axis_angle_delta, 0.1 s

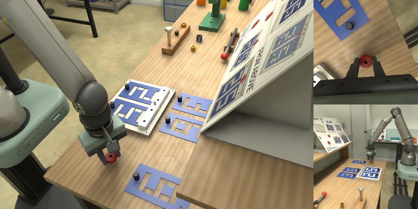R 434 32 34, 0 0 -100, -49 -87 0, 32. Base. Camera 745 -244 600, -34 63 -70, 91 42 -6

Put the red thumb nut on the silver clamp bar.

position: 0.1 0.3 3.1; rotation: 0.01 -0.01 1.00 0.7; gripper: 0.0
base: 0.0 0.0 0.0
